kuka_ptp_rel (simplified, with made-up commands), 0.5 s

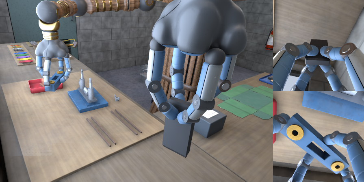R joints 18 83 -87 76 82 -91 3, 778 -2 1000, 1 0 -100, 57 83 1, 157, tips 0 -87 178, 27 1 179, 0 89 179, -26 1 178. L joints 7 99 85 55 -94 -100 -91, 745 681 1193, 0 -1 -100, -88 47 0, 17, tips 0 18 178, 17 3 177, -4 -18 178, -19 -4 177. Torso joints 358. Base. Camera 990 857 1362, -56 -70 -44, -80 60 7

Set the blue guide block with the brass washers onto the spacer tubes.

R: PTP_REL {A1 2.42, A2 2.21, A3 1.67, A4 14.86, A5 2.70, A6 -3.46, A7 -6.85}
R: GRIP(142.3)
L: PTP_REL {A1 -0.07, A2 -0.11, A3 0.03, A4 0.11, A5 0.04, A6 0.10, A7 -0.03}
L: GRIP(1.9)
SET_torso({t1 1.6})
